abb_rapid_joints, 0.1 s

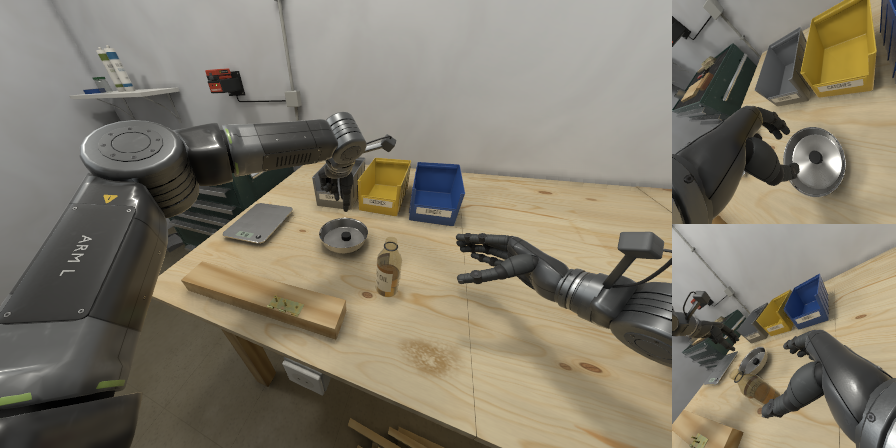R joints 87 57 -80 116 -120 19 -79, 534 -57 150, 1 94 -34, 100 -2 0, 96, tips 15 -9 124, 21 102 125, 4 103 126, -12 103 122, -28 100 104. L joints 127 29 -117 75 80 -76 80, 669 240 151, 0 0 -100, -82 -57 0, 48, tips 15 -15 124, 24 -78 126, 6 -78 126, -10 -41 66, -21 -39 60. Torso joints 178. Camera 167 34 464, 74 34 -58, 37 -92 -7
T_ROB_R: MoveAbsJ [86.7,57.5,-80.3,116.1,-119.7,19.1,-78.5], vmax, fine, tool0;
T_ROB_R: g_MoveTo 96.0;
T_ROB_R: Set_thumb [15.4,-8.7,123.7];
T_ROB_R: Set_index [21.2,102.0,125.5];
T_ROB_R: Set_middle [4.2,102.5,125.5];
T_ROB_R: Set_ring [-12.3,102.8,121.7];
T_ROB_R: Set_little [-27.8,100.4,104.4];
T_ROB_L: MoveAbsJ [127.4,29.1,-117.4,74.5,80.3,-75.7,79.9], vmax, fine, tool0;
T_ROB_L: g_MoveTo 48.0;
T_ROB_L: Set_thumb [15.1,-15.4,124.3];
T_ROB_L: Set_index [24.1,-78.3,125.9];
T_ROB_L: Set_middle [6.1,-78.5,125.5];
T_ROB_L: Set_ring [-9.6,-40.7,65.8];
T_ROB_L: Set_little [-20.9,-39.2,59.7];
Set_torso [177.6];

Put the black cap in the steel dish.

T_ROB_R: MoveAbsJ [86.6,57.5,-80.3,116.1,-119.7,19.1,-78.5], vmax, fine, tool0;
T_ROB_R: Set_thumb [15.5,-8.8,123.7];
T_ROB_R: Set_index [21.1,102.8,125.4];
T_ROB_R: Set_middle [4.2,103.0,125.6];
T_ROB_R: Set_ring [-12.2,102.2,121.6];
T_ROB_R: Set_little [-28.0,101.6,103.8];
T_ROB_L: MoveAbsJ [127.5,28.9,-117.2,74.1,80.4,-76.0,79.5], vmax, fine, tool0;
T_ROB_L: g_MoveTo 48.3;
T_ROB_L: Set_thumb [15.2,-15.2,124.3];
T_ROB_L: Set_index [24.1,-78.5,125.9];
T_ROB_L: Set_middle [6.1,-78.7,125.5];
T_ROB_L: Set_ring [-9.6,-40.8,65.0];
T_ROB_L: Set_little [-20.9,-39.4,60.0];
